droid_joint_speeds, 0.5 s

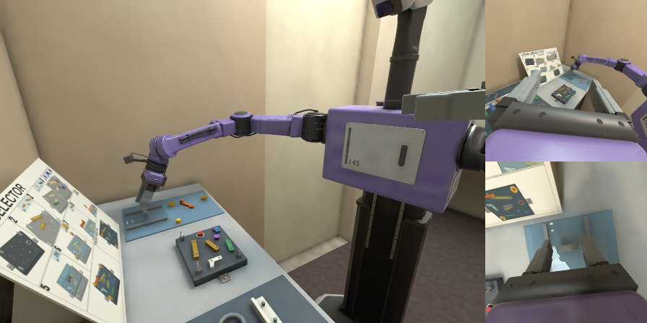R joints 94 67 77 70 -76 -65 -146, 637 -535 60, 46 -9 -88, -19 -98 0, 56. L joints 150 84 53 126 -11 -37 139, 446 145 402, 39 -92 -9, -92 -39 -3, 94. Torso joints 719. Base. Camera 822 230 429, -61 -73 -31, -76 65 -2

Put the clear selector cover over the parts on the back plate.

[-0.06, 0.00, -0.04, 0.00, -0.03, 0.11, -0.02, 0.41, 0.00, 0.00, 0.00, 0.00, 0.00, 0.00, 0.00, 0.00, 0.000, 0.000, 0.000, 0.000]
